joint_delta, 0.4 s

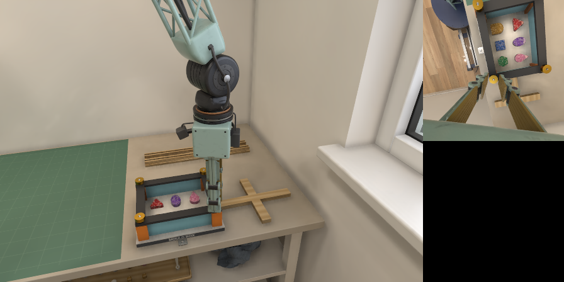R joints 16 41 114 0 24 -141, 702 -192 904, 0 0 -100, 82 57 0, 33. Torso joints 167. Base. Camera 263 -578 1404, 65 58 -48, 66 -75 -3

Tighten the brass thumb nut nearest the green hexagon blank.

R500500500498501308467 B500500500
